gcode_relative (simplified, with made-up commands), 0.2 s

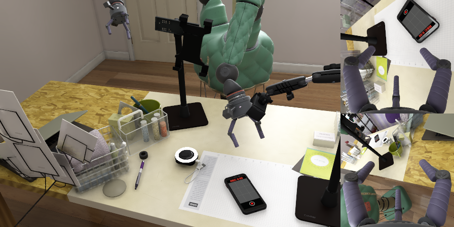R 544 -105 297, 19 86 -48, 98 -21 3, 102. L 370 695 120, 1 69 -73, 86 -37 -34, 102. Camera 913 1380 819, -30 -78 -55, -91 41 -9

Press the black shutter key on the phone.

T2 G91 G1 X-0.6 Y-0.2 Z0.4
